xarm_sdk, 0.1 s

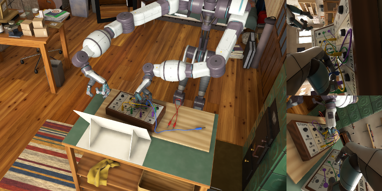R 880 -453 1006, 48 14 -87, -27 96 0, 35, tips 23 20 140, 23 96 142, 9 54 93. L 730 -182 916, 54 67 -51, -81 58 -8, 0, tips 22 -44 134, 27 -69 137, 9 -56 78. Base. Camera 1870 211 2044, -71 -26 -66, -38 92 4
right.set_servo_cartesian([879.6, -453.0, 1006.4, 179.8, 30.1, -164.2])
right.set_gripper_position(249)
right.move_thumb(23.3, 20.0, 140.0)
right.move_index(23.0, 96.3, 141.5)
right.move_middle(8.9, 54.2, 93.3)
left.set_servo_cartesian([729.7, -182.2, 916.4, -171.0, 58.7, -118.1])
left.set_gripper_position(0)
left.move_thumb(21.8, -43.8, 133.9)
left.move_index(26.9, -69.5, 137.5)
left.move_middle(8.9, -56.3, 78.0)
base.move(0.0, 0.0, 0.0)

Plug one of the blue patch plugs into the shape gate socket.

right.set_servo_cartesian([879.9, -452.8, 1005.3, 179.8, 30.1, -164.3])
right.set_gripper_position(252)
right.move_thumb(23.3, 19.9, 140.0)
right.move_index(23.0, 96.8, 141.4)
right.move_middle(8.9, 54.2, 93.4)
left.set_servo_cartesian([728.9, -183.4, 909.4, -171.3, 58.8, -118.5])
left.move_thumb(26.9, -65.8, 122.0)
left.move_index(32.2, -47.4, 122.4)
left.move_middle(8.9, -55.5, 77.7)
base.move(-0.1, -0.1, 0.0)
